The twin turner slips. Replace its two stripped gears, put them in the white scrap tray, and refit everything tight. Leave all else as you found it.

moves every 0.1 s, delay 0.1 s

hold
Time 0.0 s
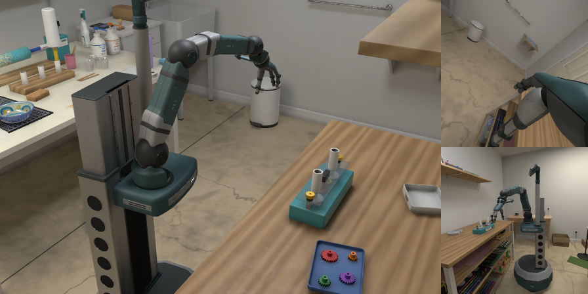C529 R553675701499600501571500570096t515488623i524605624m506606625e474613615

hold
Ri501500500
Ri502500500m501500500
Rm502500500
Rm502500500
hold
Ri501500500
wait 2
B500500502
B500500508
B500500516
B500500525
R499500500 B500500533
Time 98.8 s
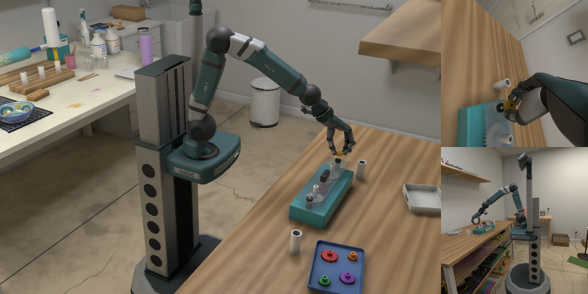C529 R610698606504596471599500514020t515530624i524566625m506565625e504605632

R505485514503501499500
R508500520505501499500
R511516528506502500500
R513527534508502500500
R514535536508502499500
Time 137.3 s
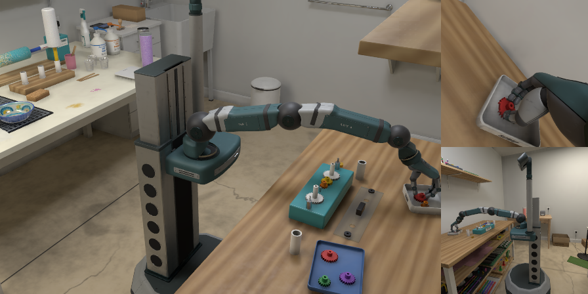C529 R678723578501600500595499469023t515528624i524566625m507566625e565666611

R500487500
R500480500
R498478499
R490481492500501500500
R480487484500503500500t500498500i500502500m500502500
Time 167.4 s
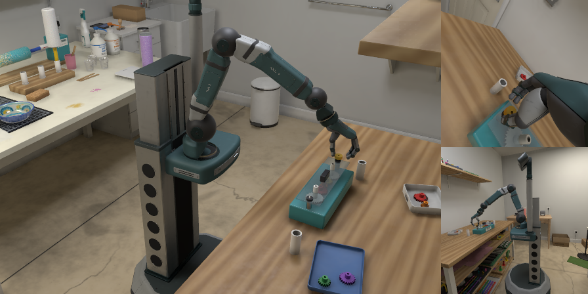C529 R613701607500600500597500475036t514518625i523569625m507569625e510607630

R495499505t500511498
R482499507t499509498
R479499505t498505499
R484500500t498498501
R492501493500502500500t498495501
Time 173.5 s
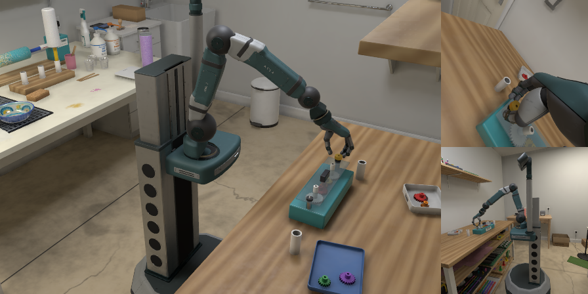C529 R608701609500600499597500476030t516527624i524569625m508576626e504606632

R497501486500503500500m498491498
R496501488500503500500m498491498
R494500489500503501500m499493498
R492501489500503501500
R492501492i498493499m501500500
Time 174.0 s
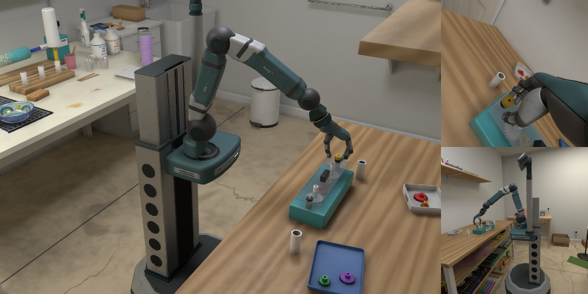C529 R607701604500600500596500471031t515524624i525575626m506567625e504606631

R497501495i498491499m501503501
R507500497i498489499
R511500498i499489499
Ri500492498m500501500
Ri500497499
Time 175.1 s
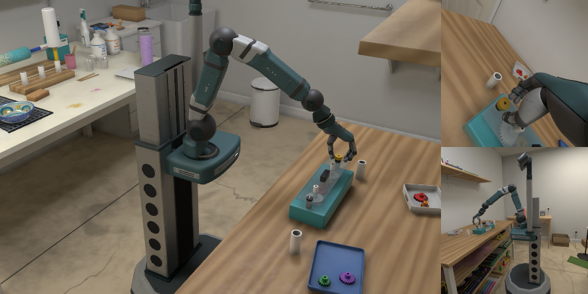C529 R610702602500600500596500471029t515524624i524569625m507569625e508607629

R504499509
R502500511500498499500
R503500511500498499500t505506500
R507500509500498500500t506507499
R509500506500498500500t506508499
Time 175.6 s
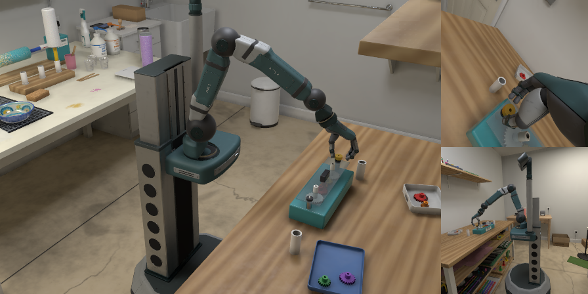C529 R613702606500600500597500474035t512519625i524570626m507569625e509607630

R509500504t504510498
R501499504t502511498
R488499507500499500500t499510498
R480499506
R480500503500500500500t497500500
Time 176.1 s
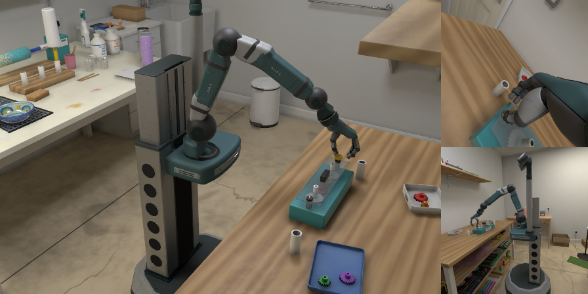C529 R613702609500600500597500477027t519528623i524570626m507569625e509607631

R488501497500502500500t498496501
R495501491t498495501
R498501487500503501500t499496501m499493499
R497501486500503501500m499491499
R495501488500503500500m499491498
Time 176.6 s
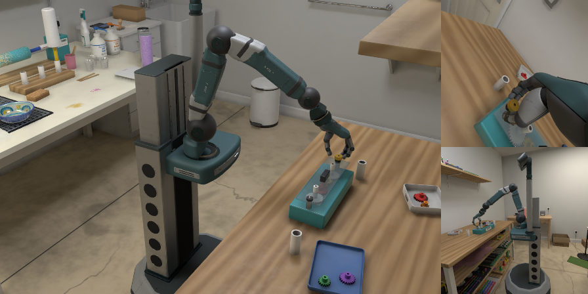C529 R608702607500600500597500475032t516525624i524570626m507575626e505606631

R493501488500503500500i499497499m499492498
R492500489500503500500m499494498
R492500492i498492498m500498499
R496501495500501501500i498490498m500503500
R503501497i499488498m501504501
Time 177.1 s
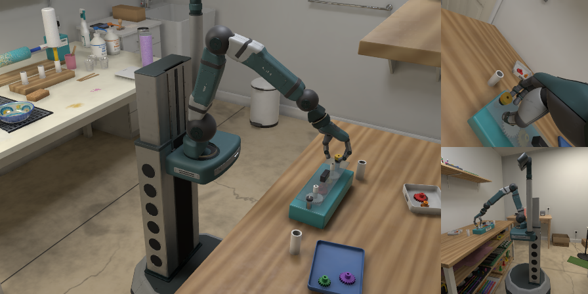C529 R606702602501600500595499470032t515524624i524576626m506565624e504605631

R511500499i499488498
R518500501500499500500
R518500504500498500500i500494499m500501500
R511500507500498500500i500501501
R505499509500498499500i501505501
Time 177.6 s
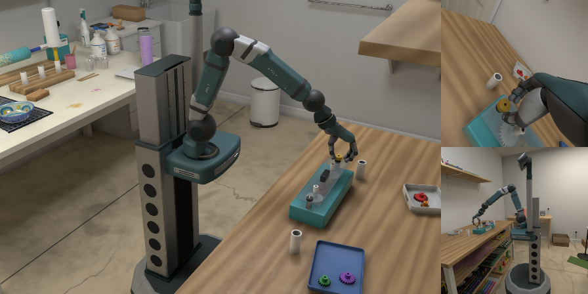C529 R611702602500600500596500471028t514523624i523564624m507569625e509607629

R502500511500498499500t503504500i501506501
R503500510500498500500t504506499
R507500509500498500500t505507499
R509500507500498500500t505508499
R509500504t504510499
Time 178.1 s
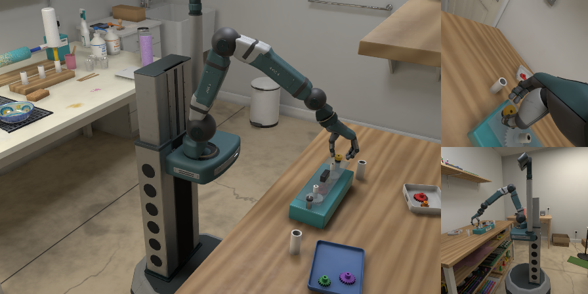C529 R613702607500600500597500475036t514518625i524569625m507570625e510607630

R501500504t502511498
R488499506500499499500
R480499506t499508499
R480500503500500500500t498500500
R488501497500502501500t497496501
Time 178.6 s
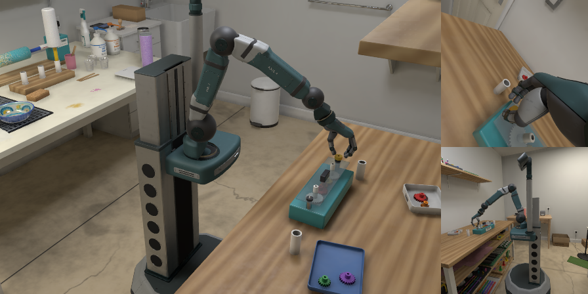C529 R611702610501600500597499477025t518529623i524569625m507570625e507606631

R495501491500503501500t498495501
R498501487500503501500t499496501m499492499
R497501486500503500500m499490498
R496501488500503500500m499490498
R494500488500503501500m499492498
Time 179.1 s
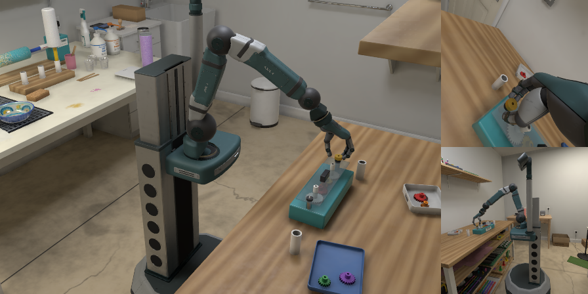C529 R608702606501600500596499473032t515525624i525572625m507573626e505606631

R492501489500503501500i498495500
R492501492i498492500m500499500
R497501495i498490499m500503501
R507500497i499489498m500504501
R510501498i499489498
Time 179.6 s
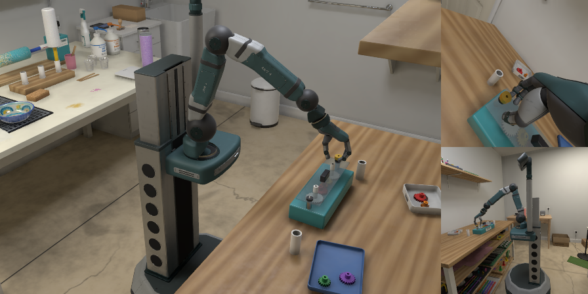C529 R606702602500600500595500470031t515524624i524575627m506566625e504605630

R507500499i499492498
hold
Ri500499500
Ri501500500
R503501501i501501500
R510501502500499500500i501502500
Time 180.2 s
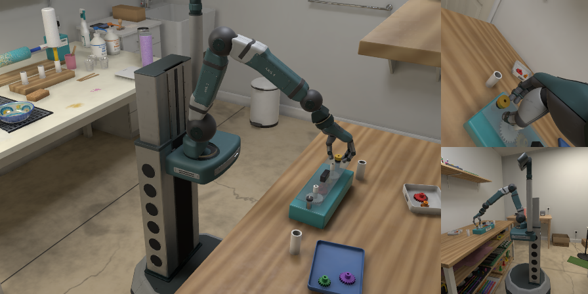C529 R609702602500600500595500470028t515524625i523565625m506569625e506606630

R513501504500498500500i500503501
R509501507500498500500i500504501
R504500509500498500500
R502500511500498500500t503505499
R503500511500498499500t505506499
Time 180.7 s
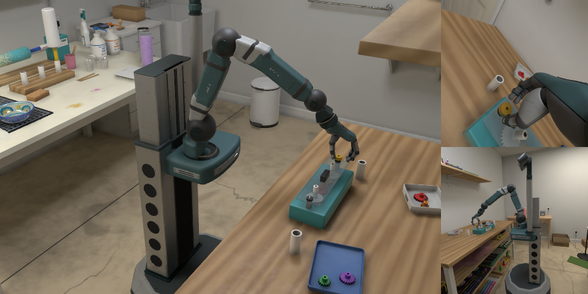C529 R612702604500600500596500473034t511519625i524569625m506569625e510607629

R507500509500498499500t506508499
R509500506t505509499
R509500504500499500500t504511499
R501499504500499500500t501511499
R488499507t499510498
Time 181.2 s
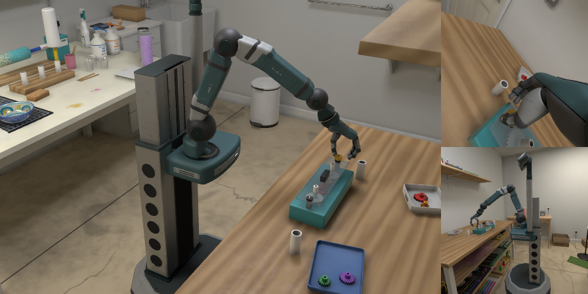C529 R615702608500600500597500476034t518520625i524569625m506569625e511607630

R480499506t498508498
R480500503t498500500
R488500497500501500500t498495501
R495501491500502500500m500497499
R498501487500503501500t499496501m500493499
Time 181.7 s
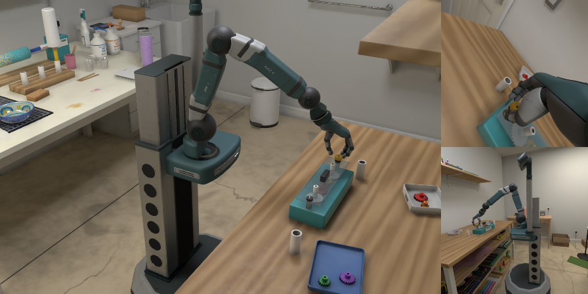C529 R608702610501600500597499476029t516528624i524569625m507575626e505606631

R497501486500503501500m500491498
R496501488500503500500m499491498
R494501489500503500500m499493498
R492500489500503501500i499495499m499495498
R492500491i499493499
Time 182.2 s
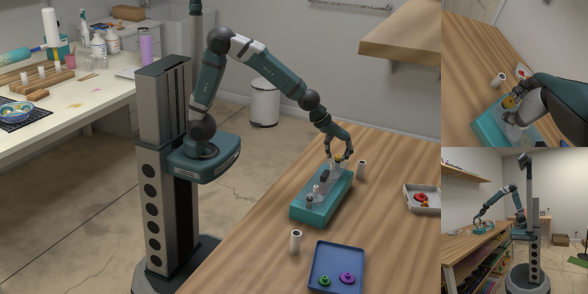C529 R608702605501600500596499472032t516524625i525574626m506569625e505606631

R497501494500501500500i498491499m500502501
R506501497i499489498m501504501
R510500498i499489498
R507500499i499492498
hold
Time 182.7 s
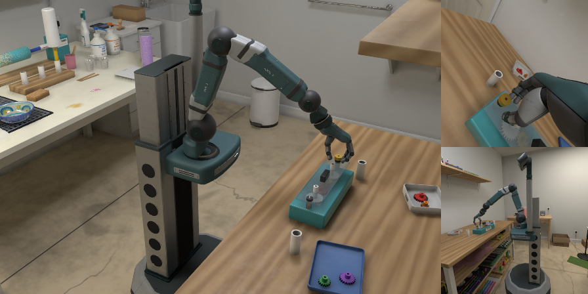C529 R608702602500600500595500470029t516524625i523567625m506569625e506606630

Ri500499500
hold
R502500505497495501500i501501500
R505500513492485502500
R505500516488480502500i500502500
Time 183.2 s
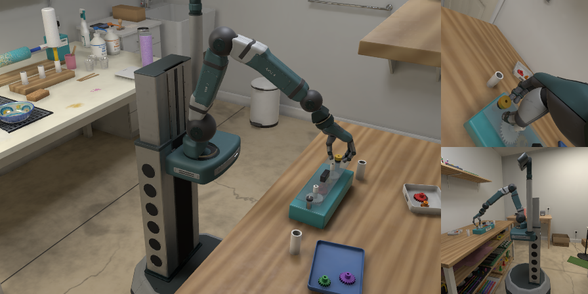C529 R609702603500600497597500475029t516524625i524567625m507570625e507606630

R502500512487480501500
R500500506487481501500i500502501
R500501504486481500500
R499501503486482498500t500506500i500497501m500496501
R498500503485483497500i500495500
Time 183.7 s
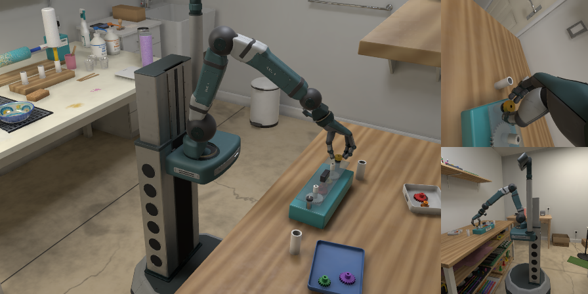C529 R610702606503596473599500512030t516524625i524569625m507570625e507606631

R499500503489487498500t499506500i500494500m500495500
Rt499501500i500494500m500494500
Ri500499499m500494499
Rt500509498i500497499m500498499
R500500498505506501500t501521494i499493497m499494497
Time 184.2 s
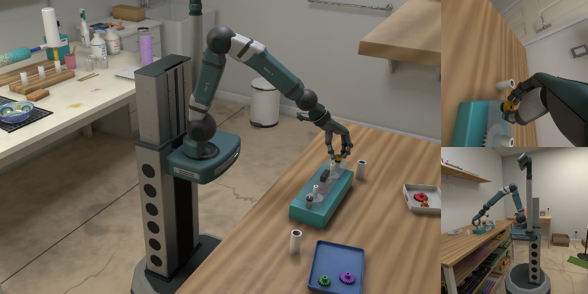C529 R610702607510592462597500526023t515526625i524564626m507564626e505606632

R501499497514516502500t502529490i498489496m499490495
R502499496520525502500t502522493i498491497m499491496
R502499495522529501500t503524492i498490497m500490496
R501499495522530499500t505526490i498489496m500489495
R500499495521530496500t505528489i498488496
